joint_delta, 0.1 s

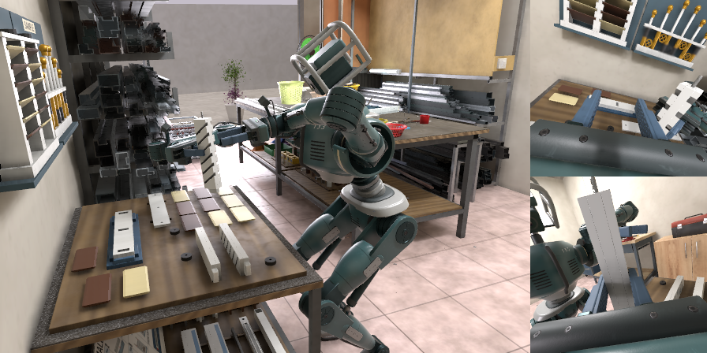R joints 85 17 -85 46 -1 101 -88, 489 -12 249, -65 76 8, 76 65 -2, 32. L joints 129 40 -106 141 -144 87 -71, 455 111 309, 99 -5 -16, -4 -100 7, 55. Torso joints 183. Base. Camera 700 1183 532, -31 -90 -30, -94 33 -3

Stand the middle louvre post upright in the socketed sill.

R499500501500502500501487 L484567495490563290352500 B500500500
